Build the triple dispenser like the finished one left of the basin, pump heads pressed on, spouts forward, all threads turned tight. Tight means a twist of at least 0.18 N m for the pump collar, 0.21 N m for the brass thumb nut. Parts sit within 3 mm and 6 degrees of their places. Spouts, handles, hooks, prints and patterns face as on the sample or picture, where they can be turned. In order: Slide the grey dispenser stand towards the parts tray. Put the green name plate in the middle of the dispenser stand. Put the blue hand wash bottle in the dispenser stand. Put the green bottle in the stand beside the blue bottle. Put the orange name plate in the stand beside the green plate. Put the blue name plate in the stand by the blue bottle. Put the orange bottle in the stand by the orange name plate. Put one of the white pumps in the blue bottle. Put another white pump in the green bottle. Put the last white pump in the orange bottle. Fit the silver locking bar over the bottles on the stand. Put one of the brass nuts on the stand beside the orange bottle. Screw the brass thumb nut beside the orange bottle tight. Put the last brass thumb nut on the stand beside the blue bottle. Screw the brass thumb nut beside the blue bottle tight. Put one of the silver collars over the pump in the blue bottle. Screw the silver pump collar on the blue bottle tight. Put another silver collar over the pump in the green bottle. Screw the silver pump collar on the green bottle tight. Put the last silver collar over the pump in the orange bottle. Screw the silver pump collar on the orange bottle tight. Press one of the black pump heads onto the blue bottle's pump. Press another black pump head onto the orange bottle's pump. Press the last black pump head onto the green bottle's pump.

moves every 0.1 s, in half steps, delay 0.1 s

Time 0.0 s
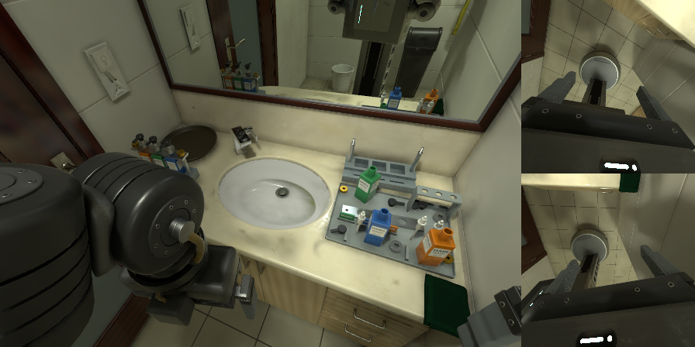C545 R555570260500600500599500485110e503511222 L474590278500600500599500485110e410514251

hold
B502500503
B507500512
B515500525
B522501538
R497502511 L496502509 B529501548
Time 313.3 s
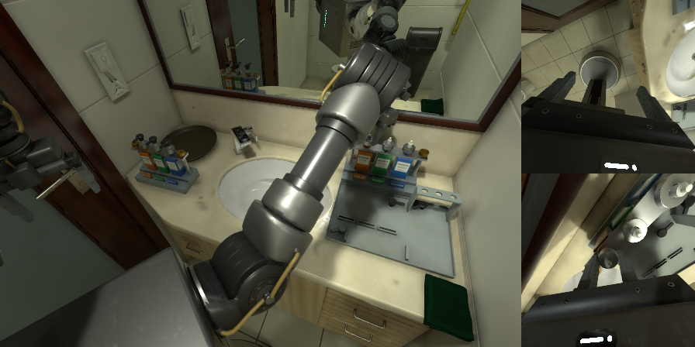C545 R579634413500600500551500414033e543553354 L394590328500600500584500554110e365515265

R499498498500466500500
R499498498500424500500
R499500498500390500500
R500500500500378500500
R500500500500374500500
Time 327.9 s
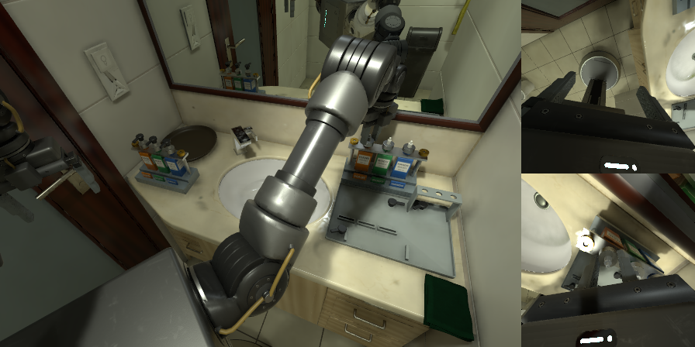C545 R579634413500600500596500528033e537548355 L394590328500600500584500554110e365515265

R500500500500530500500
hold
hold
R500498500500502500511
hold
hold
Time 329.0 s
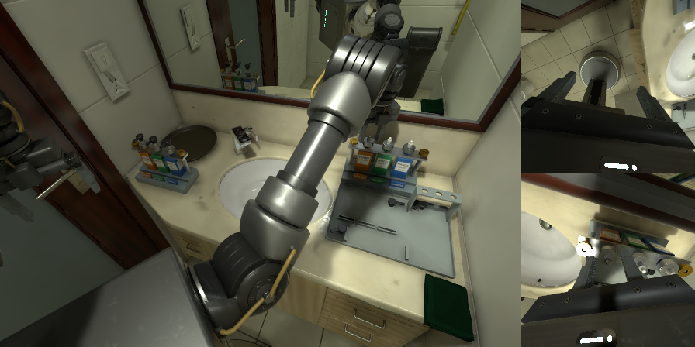C545 R579632412500600500600500507044e538548354 L394590328500600500584500554110e365515265

R495522421500460500500e490452462
R497548396500448500500e478454473
R504560388500444500500e472472495
R526568394500438500500e481504520
R548572405500434500500e497536540
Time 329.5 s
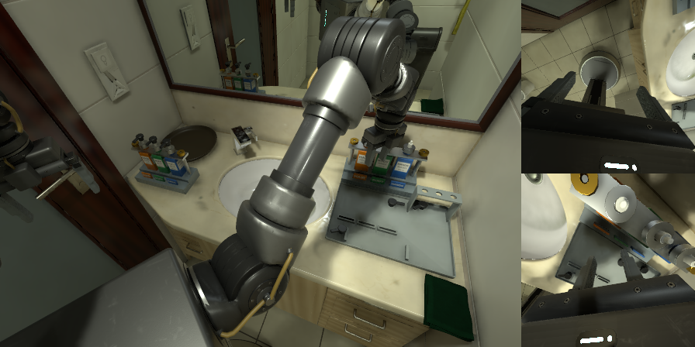C545 R579641390500600500590500544044e535539348 L394590328500600500584500554110e365515265

R563568424498436501500e521556538
R565562439498442501500e538560523
R548552462500462500500
R527542478
R508526493
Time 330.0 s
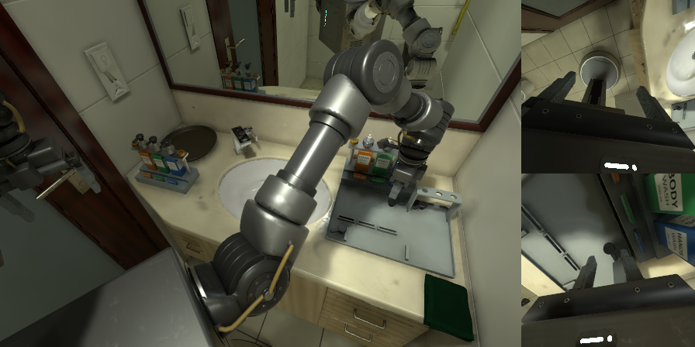C545 R593657375500600500562500579044e540550355 L394590328500600500584500554110e365515265

R500516500
hold
R500504500
hold
hold
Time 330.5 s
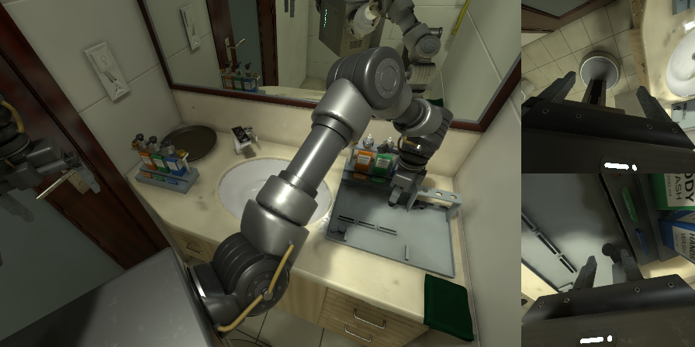C545 R594660375500600500562500579044e542553356 L394590328500600500584500554110e365515265

hold
R500512500500500500495
R502528499
R502540499500502500500
R500542500
R498532501
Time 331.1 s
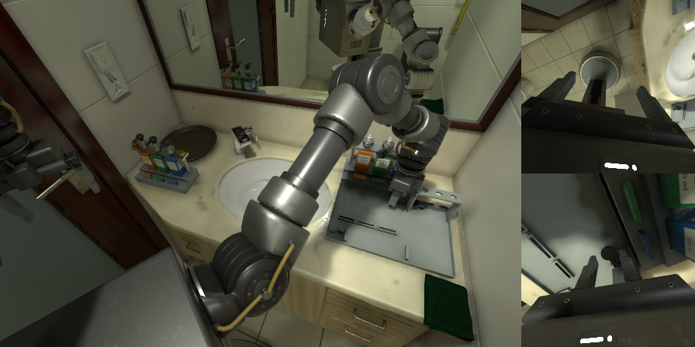C545 R594666375500600500562500578039e543556357 L394590328500600500584500554110e365515265

R500522500
R500510500
hold
hold
R499500498500500500479
hold
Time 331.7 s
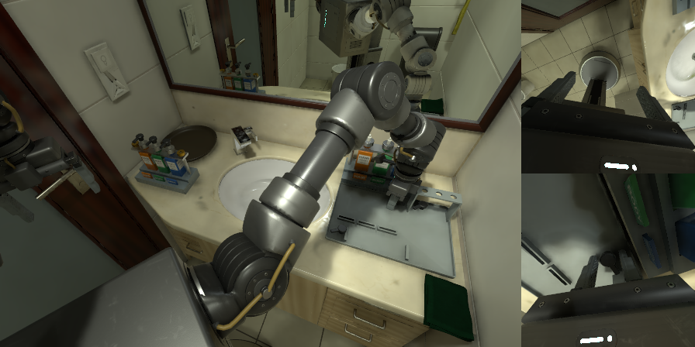C545 R594670375500600500562500578039e545560357 L394590328500600500584500554110e365515265

hold
hold
R500496500
R500484500500504500491
R501466502500510500500
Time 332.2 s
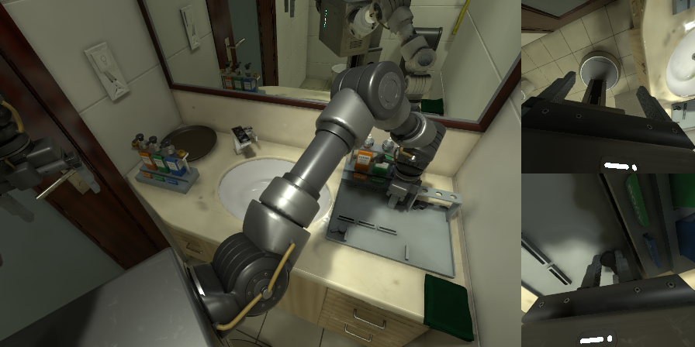C545 R594670375500600500563500578025e545560357 L394590328500600500584500554110e365515265

R503440505500524500500
R505420513500538500500e484456484
R512402525500560500500e484458484
R519396542500578500500e493466479
R527390558500590500500e509472467
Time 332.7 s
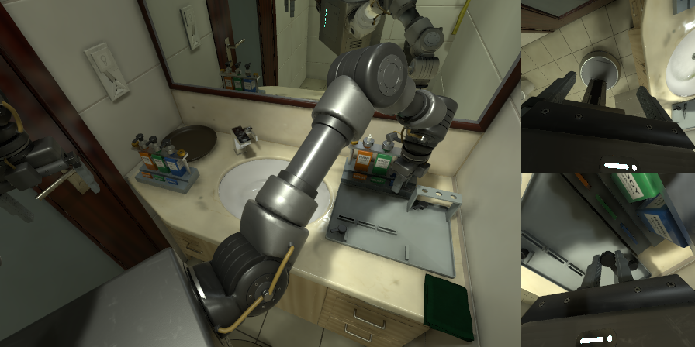C545 R596651378500600500585500552025e542551354 L394590328500600500584500554110e365515265

R533386568500594500500
R537382575500594500500
R536386574500594500500
R531410565500592500500
R523440549502586499500
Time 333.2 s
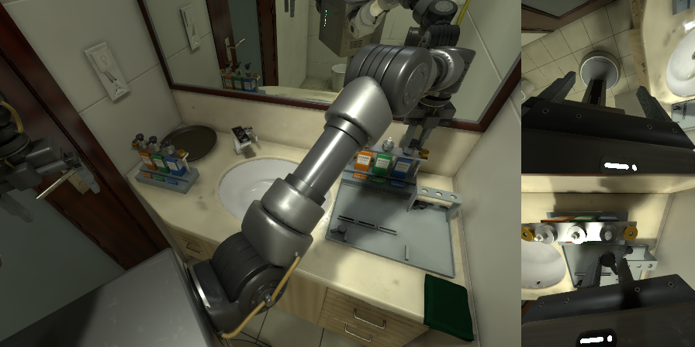C545 R604623396500600500597500474025e547548347 L394590328500600500584500554110e365515265

R513476532502568499500e505532522
R505500513500548500500
R498514501500526500500
R501512497
R501510497500502500500
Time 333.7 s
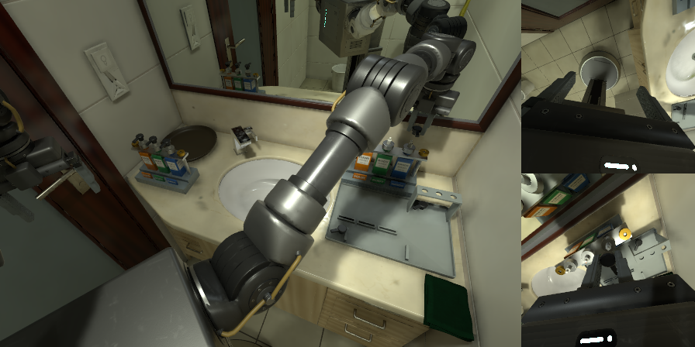C545 R607619401500600500575500434025e549555350 L394590328500600500584500554110e365515265

hold
R498504501
Re499506507
hold
hold
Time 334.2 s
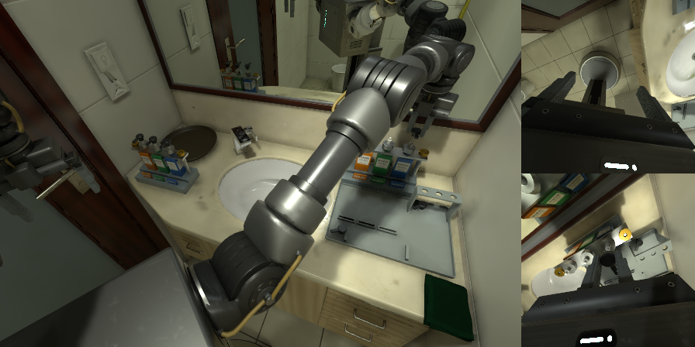C545 R607620401500600500575500434025e549556351 L394590328500600500584500554110e365515265

hold
hold
R499512498
R499522498
R499526498e504510503
R500520500e503512505
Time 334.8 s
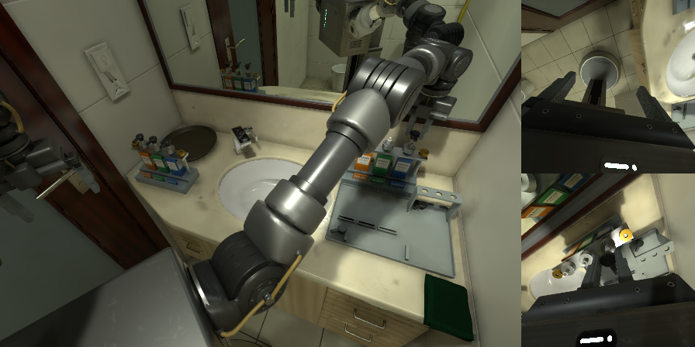C545 R606623401500600500575500434025e549556351 L394590328500600500584500554110e365515265

R500516500e503512505
R500514500e502508503
Re501504502
R499504498
hold
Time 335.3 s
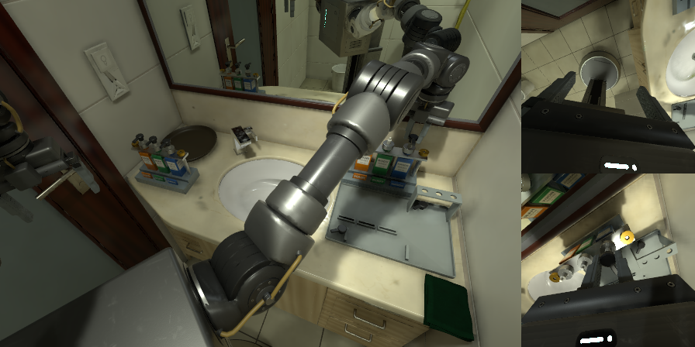C545 R606626401500600500575500434025e550558352 L394590328500600500584500554110e365514265

hold
R499508498
R499512498
R500518500
R500524500
R500530500
